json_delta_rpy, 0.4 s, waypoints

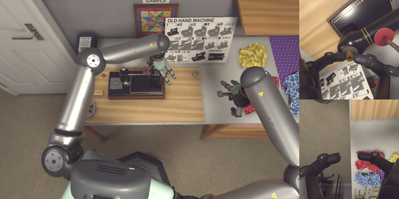R 544 -270 378, 0 0 -100, 89 45 0, 30, tips 0 -25 129, 23 102 129, 0 23 131, -23 103 129. L 645 113 218, -1 -2 -100, 24 97 -2, 12, tips 0 17 128, 23 -97 134, 0 -13 130, -23 -97 134. Base. Camera 154 -66 1199, 31 14 -94, 40 -92 -1

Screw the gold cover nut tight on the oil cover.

{"right": {"position": {"x": -0.5, "y": 0.0, "z": 0.3}, "thumb": {"thumb_x": 0.0, "thumb_y": 0.3, "thumb_z": -0.1}, "index": {"index_x": 0.0, "index_y": 0.5, "index_z": 0.0}, "middle": {"middle_x": 0.0, "middle_y": 0.2, "middle_z": 0.0}, "ring": {"ring_x": 0.0, "ring_y": 0.1, "ring_z": -0.1}}, "left": {"position": {"x": -1.4, "y": 0.4, "z": 0.9}, "rotation": {"roll": 0.3, "pitch": -0.3, "yaw": -16.9}, "grip": 0.00, "thumb": {"thumb_x": 0.0, "thumb_y": -8.9, "thumb_z": -4.1}, "index": {"index_x": 0.0, "index_y": 7.7, "index_z": 5.6}, "middle": {"middle_x": 0.0, "middle_y": 12.9, "middle_z": -7.5}, "ring": {"ring_x": 0.0, "ring_y": 7.6, "ring_z": 5.6}}}
